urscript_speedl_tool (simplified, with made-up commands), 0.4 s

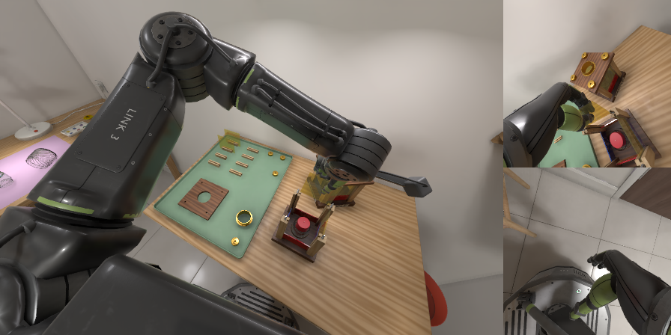R 266 979 -258, -37 77 52, 51 64 -57, 96, tips 15 -12 123, 21 106 124, 4 106 125, -13 107 122, -28 104 102. L 201 377 262, -10 99 -2, -48 -7 -88, 0, tips 15 -42 124, 23 -55 125, 7 -55 125, -10 -43 56, -22 -42 51. Base. Head 19 48. Camera 1424, 0 74 67, 100 0 0

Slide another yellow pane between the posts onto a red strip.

right: speedl(in_tool([0.000, 0.000, 0.000, 0.00, 0.00, 0.00]), a=5)
right: rq_move(0)
right: set_thumb([0.000, 0.000, 0.000])
right: set_index([0.000, 0.000, 0.000])
right: set_middle([0.000, 0.000, 0.000])
right: set_ring([0.000, 0.000, 0.000])
right: set_little([0.000, 0.000, 0.000])
left: speedl(in_tool([0.000, 0.015, 0.003, 0.00, 0.00, 0.00]), a=5)
left: rq_move(255)
left: set_thumb([0.000, 0.000, 0.000])
left: set_index([0.000, 0.000, 0.000])
left: set_middle([0.000, 0.000, 0.000])
left: set_ring([0.000, 0.000, 0.000])
left: set_little([0.000, 0.000, 0.000])
set_base([0.000, 0.000, 0.000])
set_head([0.00, 0.00])
